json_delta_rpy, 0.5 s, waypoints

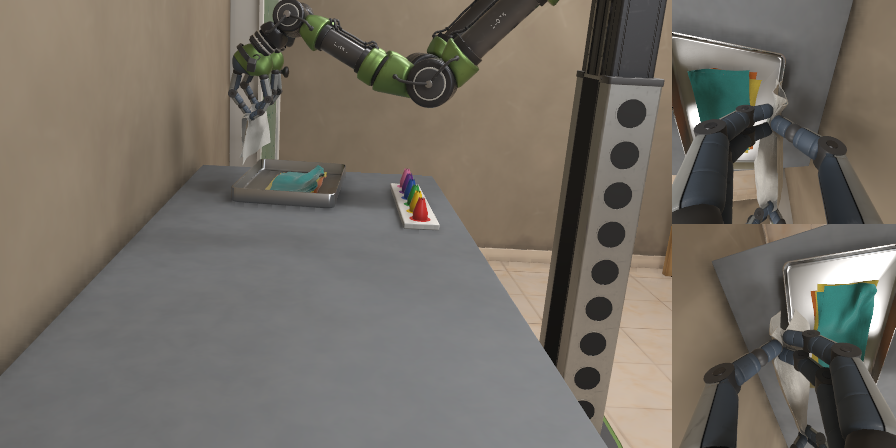R 740 -101 197, 13 0 -99, -99 6 -13, 0, tips 0 -11 143, 12 7 142, -12 -1 146. L 742 92 198, 14 0 -99, 99 5 14, 0, tips 0 -5 140, 12 -20 145, -12 -19 145. Base. Camera 458 1642 397, 4 -96 -28, -100 -5 5

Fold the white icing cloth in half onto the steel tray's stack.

{"right": {"position": {"x": -0.5, "y": 2.0, "z": -0.5}, "rotation": {"roll": -0.1, "pitch": -0.1, "yaw": -0.1}, "thumb": {"thumb_x": 0.0, "thumb_y": 22.5, "thumb_z": -12.3}, "index": {"index_x": 0.0, "index_y": -9.1, "index_z": -3.8}, "middle": {"middle_x": 0.0, "middle_y": -21.5, "middle_z": -12.3}}, "left": {"position": {"x": -0.7, "y": 2.8, "z": -1.2}, "thumb": {"thumb_x": 0.0, "thumb_y": -17.1, "thumb_z": -12.7}, "index": {"index_x": 0.0, "index_y": 17.8, "index_z": -6.7}, "middle": {"middle_x": 0.0, "middle_y": 17.9, "middle_z": -6.4}}, "base": {"forward": -0.3, "left": -4.6, "turn_left": 0.0}}
